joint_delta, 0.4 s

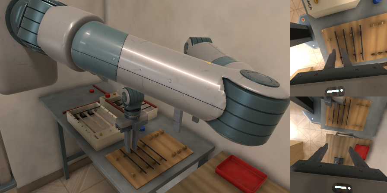R joints 63 72 -70 128 80 -91 -35, 444 -382 300, 0 0 -100, 100 0 0, 88. L joints 53 -5 -97 93 -127 89 6, 374 -165 81, 0 0 -100, 100 -8 0, 24. Torso joints 919. Base. Camera -103 -767 725, 60 66 -45, 76 -65 5

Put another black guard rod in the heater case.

L480488498463479482528500 B500500500
